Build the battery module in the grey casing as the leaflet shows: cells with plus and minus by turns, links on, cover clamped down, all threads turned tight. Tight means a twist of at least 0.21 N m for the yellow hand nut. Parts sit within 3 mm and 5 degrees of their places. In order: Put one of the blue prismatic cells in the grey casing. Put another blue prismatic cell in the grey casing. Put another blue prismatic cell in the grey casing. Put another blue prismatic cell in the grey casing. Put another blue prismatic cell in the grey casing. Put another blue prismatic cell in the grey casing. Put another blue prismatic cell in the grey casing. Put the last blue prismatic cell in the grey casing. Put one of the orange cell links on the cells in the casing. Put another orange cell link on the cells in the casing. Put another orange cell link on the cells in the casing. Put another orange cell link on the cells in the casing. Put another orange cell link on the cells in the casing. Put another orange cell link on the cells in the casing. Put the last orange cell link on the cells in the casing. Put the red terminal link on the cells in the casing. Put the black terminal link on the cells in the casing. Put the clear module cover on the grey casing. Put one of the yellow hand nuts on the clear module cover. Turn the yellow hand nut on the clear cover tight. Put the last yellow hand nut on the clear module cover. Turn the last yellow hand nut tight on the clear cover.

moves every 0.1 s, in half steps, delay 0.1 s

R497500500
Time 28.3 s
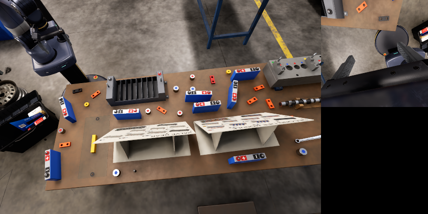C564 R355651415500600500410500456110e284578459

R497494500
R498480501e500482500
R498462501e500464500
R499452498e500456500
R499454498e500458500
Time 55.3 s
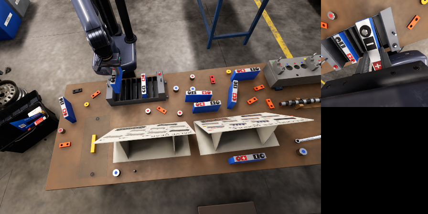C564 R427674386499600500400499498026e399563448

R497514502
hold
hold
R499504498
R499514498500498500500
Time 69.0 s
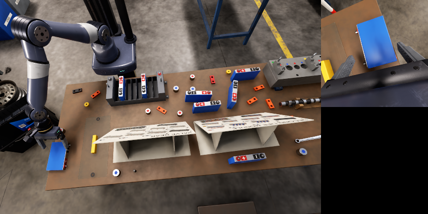C564 R346708297495587451400494501110e372597381

hold
hold
hold
R500498500
R499504496500498497500
R496512488502494496500
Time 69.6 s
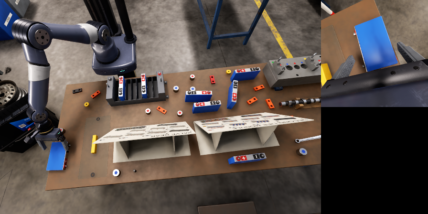C564 R345711295494586450400495504110e371599380

R494520482502494496500
R495528481500494497500
R497530482500496497500
R498528484
R499524486
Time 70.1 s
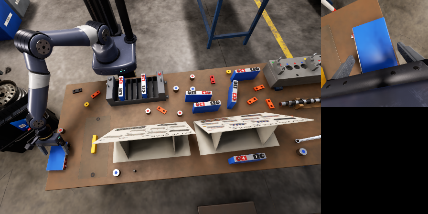C564 R344718290499587451400499499110e368607375

R501520489
R501512494
hold
hold
hold
hold
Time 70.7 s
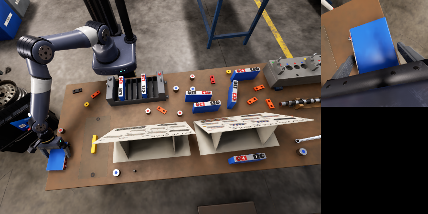C564 R344722288499587451400499499110e368611373

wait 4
R500496503498500501460
R500496503498500501460
R501498502500500500460
R501500502500500500460
R501500502500500500460
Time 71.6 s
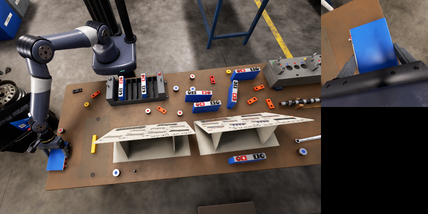C564 R344722288499587451400498499091e368611373

R501500502500500500490
R501500502500500500490
R501500502500500500490
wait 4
R501482504
R500464510501498504500
R499442528503490513500
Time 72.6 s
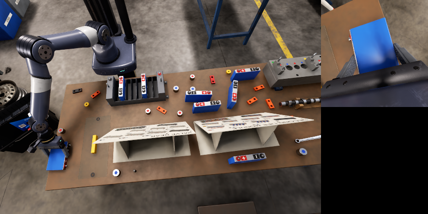C564 R344722288499587451400499499091e368611373

R501434554506484521500
R501444570506480528500
R502460574509478531500
R502470574512478531500
R503474573513478530500
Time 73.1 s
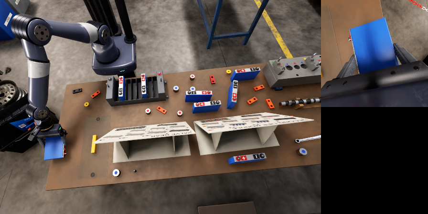C564 R344710300490589455403481485091e373595383

R502476574513478530500
R502476574513478530500
R501474577515476529500
R502474574516478528500
R503476576516478528500
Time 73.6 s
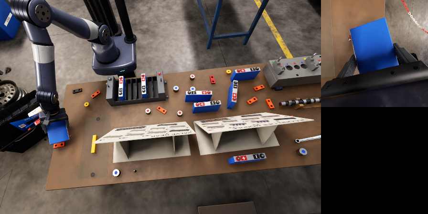C564 R345703322472589463419457459091e379584393

R503476573516478528500
R503476576519478528500
R501476577521478527500
R502476574521480527500
R502476574522480526500
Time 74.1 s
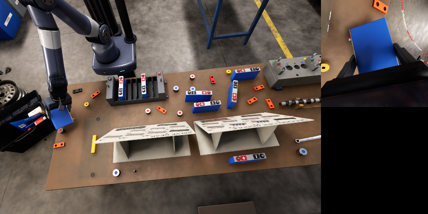C564 R345698343456585471443449436091e385576403

R503476573522480526500
R503476573522480526500
R503480563524480525500
R503486550525482523500
R507492532525482523500
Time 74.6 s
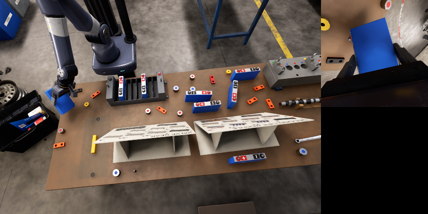C564 R346692362441578479470454416091e390571412

R509498518525482523500
R510506500527484522500
R512512483530484522500
R513518465529484521500
R515524453526484520500
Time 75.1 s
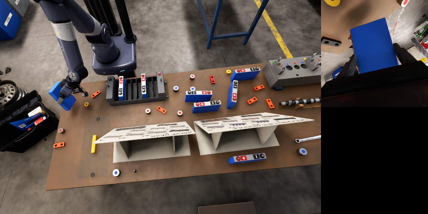C564 R348694365428569487493475403091e394575404

R515532451526486520500
R515538453526488518500
R510538467519492511500
R505532486508494507500
R502516499
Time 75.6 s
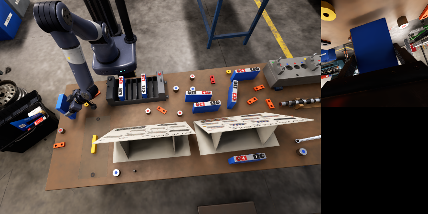C564 R352704353419559493507498400091e399589384

R501502502
hold
hold
R498498501
R498502501501502502500
R501506502
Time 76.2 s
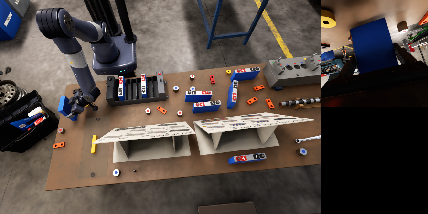C564 R352707352419558493509499400091e399591381

R501508502
R500508503
R500506503
R500496503
hold
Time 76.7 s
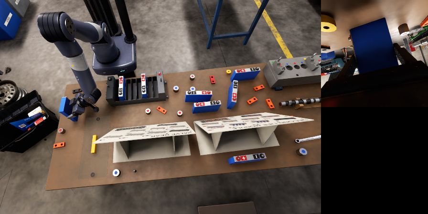C564 R352709352418557494508500400091e400594379

hold
hold
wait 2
R500498503500500500519
hold
hold
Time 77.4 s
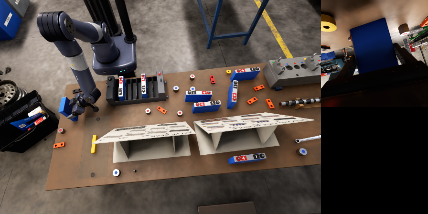C564 R352709352419558494508500400096e399593380

R500500500
hold
hold
hold
hold
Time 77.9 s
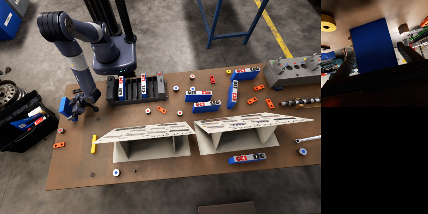C564 R352709352418558494508500400110e399593379

hold
hold
R498500501
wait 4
R512492503
R526482505
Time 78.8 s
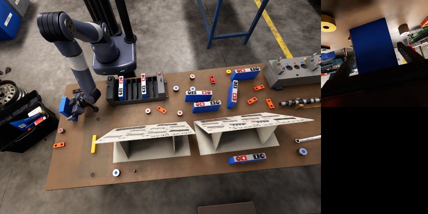C564 R352709352418558494508500400110e399593379

R539470505
R548464506
R542470505
R530478502
R514488502
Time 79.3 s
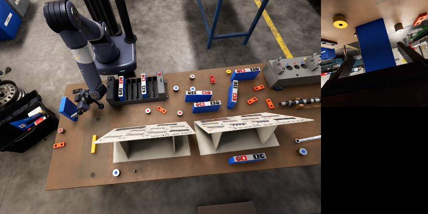C564 R363701353418557494508500400110e406588385

hold
hold
R500480503500500500460
R500456503497500500460
R496430508491502495460
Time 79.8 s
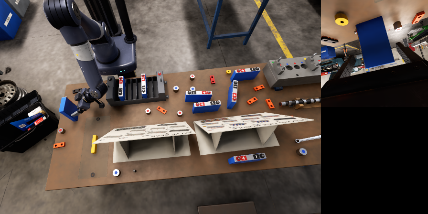C564 R364699353418557494508500400105e407586388

R493412513484506489460
R490406523476508485500
R488410527470510480500
R488420527467512477500
R490430526467514477500
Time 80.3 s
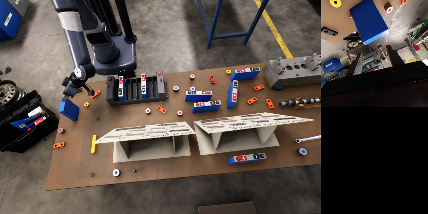C564 R362676357425565487501482402060e402569415

R488432527467514477500
R488434527469514476500
R490436526470516475500
R490434526469516473500
R490436526471516472500
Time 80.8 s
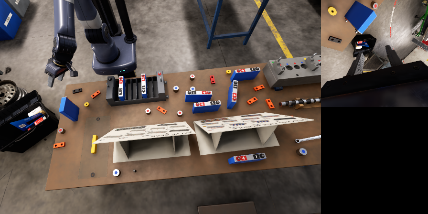C564 R359657364439575475481455413056e399563448

R490438526472516474500
R490452520474516472500
R491470515475516471500
R490488510475518471500
R492506506474518470500
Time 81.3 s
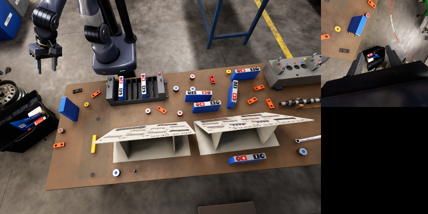C564 R357642370457581461451442434056e405566469

R493528500476516468500
R493544498478516469500
R492558493480518467500
R493568490480518467500
R494572489480516465500
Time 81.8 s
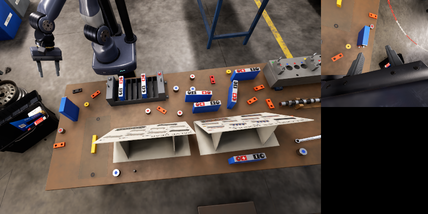C564 R355653370474582449425450457056e410566465

R495572491480516465500
R493570490480516465500
R494570489483516465500
R494570489485516464500
R493572490485516464500
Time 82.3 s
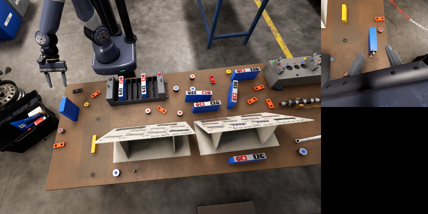C564 R353674368492578438406473478056e398563446

R490572490485516464500
R491572489486514468500
R494562492490510477500
R498546497496506488500
R500524500499502496500
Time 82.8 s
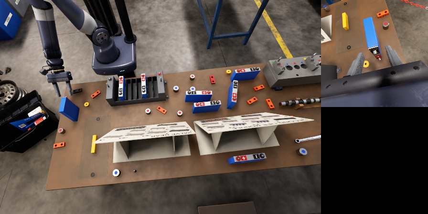C564 R351693366505571430400499491056e372570426

R500506500499500498500
hold
hold
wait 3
R502500499
hold
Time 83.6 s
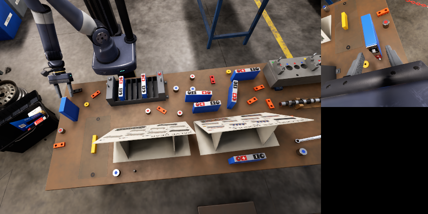C564 R351695366506571429400500492056e368572423

hold
hold
R501506492
R504516482
R503522478
R503524475
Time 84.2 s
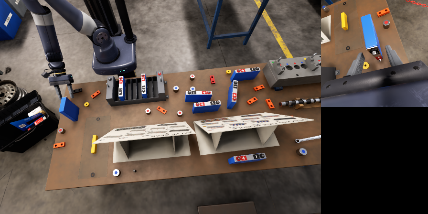C564 R352696364506570429400500492056e367574420

R502524476
R501522479
R502516483
R501512489
R501506494
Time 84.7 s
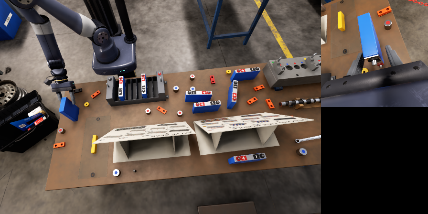C564 R352703357506571429400500492056e363578412

hold
hold
R500500500500500500460
R500500500500500500460
R501498502500500500460
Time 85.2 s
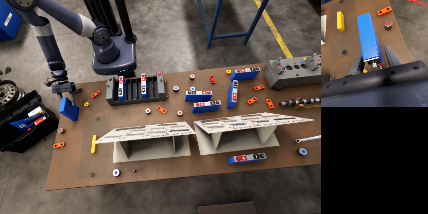C564 R352703357506571429400500492051e362579411

R501498502500500500460
R500500500500500500467
hold
hold
hold
R500482500501500502500
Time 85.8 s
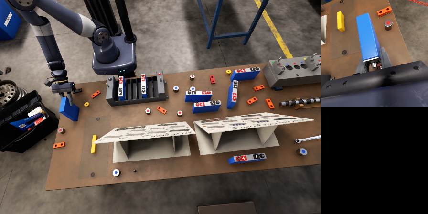C564 R352703357506571429400500492026e362579411

R502466499506500501500
R505454496514498499500
R503452498523500500500
R498462494528500504500
R498478491528500504500
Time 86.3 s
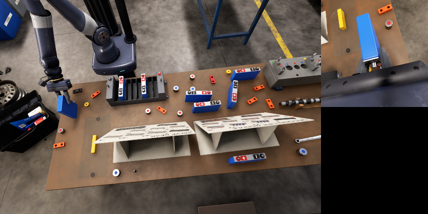C564 R353695356506581442400501491026e373572418

R498488491528502504500
R498490494530502502500
R498492494532500503500
R498494494535500503500
R500494493535502503500
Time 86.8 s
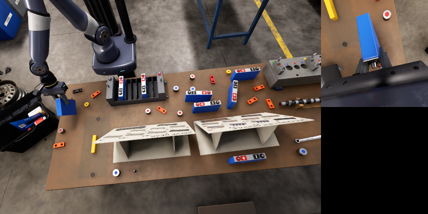C564 R352693354503595470400500491026e379571417

R500492493534502504500
R499492496532500503500
R499492496534500502500
R498490494535500503500
R500490493534500504500
